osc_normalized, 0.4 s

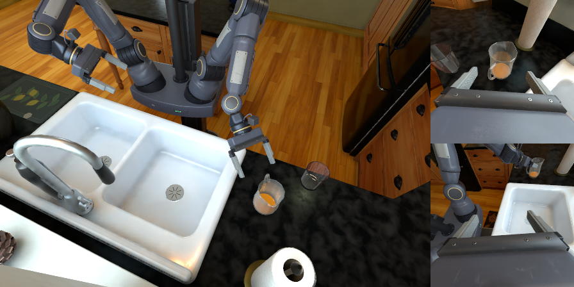R 392 -31 292, -17 81 -56, 98 18 -4, 110. L 504 494 136, 62 57 -53, 68 -73 1, 110. Camera 908 455 779, -57 -15 -81, -28 96 2

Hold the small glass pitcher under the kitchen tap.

[0.000, 0.000, 0.000, 0.000, 0.000, 0.000, -1.00, 0.203, 0.186, -0.180, 0.006, 0.010, 0.021, -1.00]
